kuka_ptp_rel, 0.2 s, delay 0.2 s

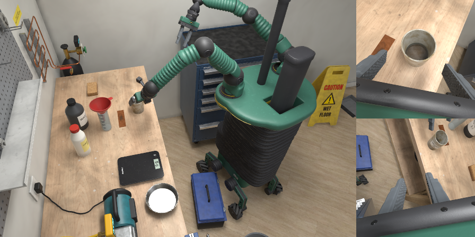R joints -22 54 58 41 -16 78 71, 435 307 319, -19 54 -82, 33 82 47, 40. L joints 90 34 14 100 43 44 68, 299 657 128, 60 6 -80, 0 -100 -7, 110. Torso joints 669. Base. Camera -807 1045 1211, 59 -34 -73, -50 -87 0

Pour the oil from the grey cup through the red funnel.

R: PTP_REL {A1 -0.05, A2 0.06, A3 -0.02, A4 -0.13, A5 -0.01, A6 0.06, A7 -0.02}
L: PTP_REL {A1 -0.14, A2 0.22, A3 -0.06, A4 -0.19, A5 0.03, A6 -0.07, A7 0.01}
